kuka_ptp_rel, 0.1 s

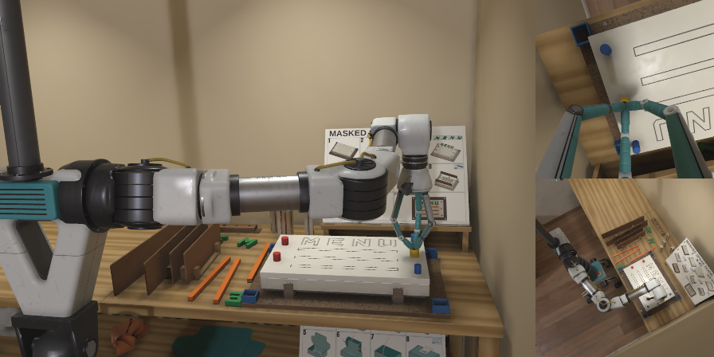R joints 78 81 -67 79 86 -97 -47, 481 -695 106, 2 -1 -100, 72 70 1, 0, tips 0 -6 199, 6 4 199, -5 4 199. Torso joints 316. Base. Camera -781 -635 609, 94 23 -25, 22 -97 -6

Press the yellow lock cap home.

PTP_REL {A1 -0.10, A2 -0.09, A3 -0.02, A4 -0.33, A5 0.02, A6 0.13, A7 -0.24}
